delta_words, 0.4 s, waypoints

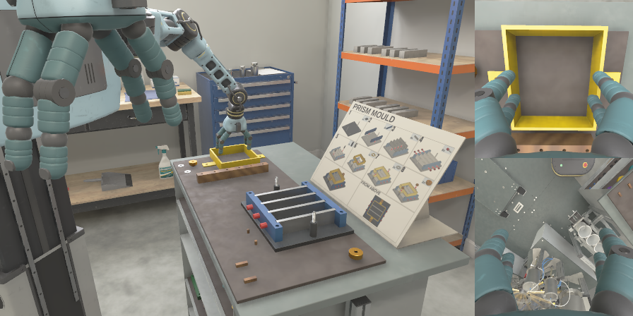R -111 84 288, 0 100 0, 46 0 89, 112, tips 19 -66 131, 19 66 131, -19 66 131, -19 -66 131. L -30 466 1308, -8 97 25, 95 0 32, 98, tips 18 57 131, 19 -57 131, -19 -56 132, -19 57 131. Base. Camera 539, -1 37 93, 100 3 0

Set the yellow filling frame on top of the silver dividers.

R right 1 L right 1 down 41 away 2 tipnear 1 open 1t500501500i500500500m500500500r500500500 B500500500
